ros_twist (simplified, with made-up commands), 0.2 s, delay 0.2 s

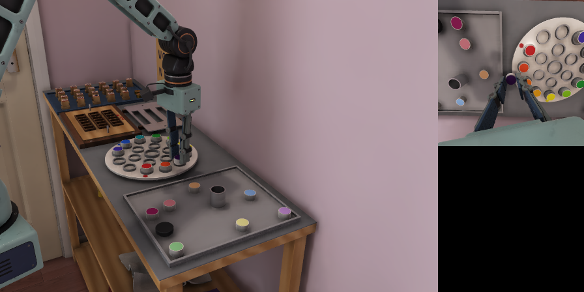R 514 23 75, 0 0 -100, -3 100 0, 26. Camera -102 -724 568, 64 63 -44, 71 -70 3

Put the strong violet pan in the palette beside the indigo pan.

twist: {linear: {x: -0.111, y: 0.212, z: -0.010}, angular: {x: -0.01, y: 0.00, z: 0.15}}
gripper: {position: 0.016}
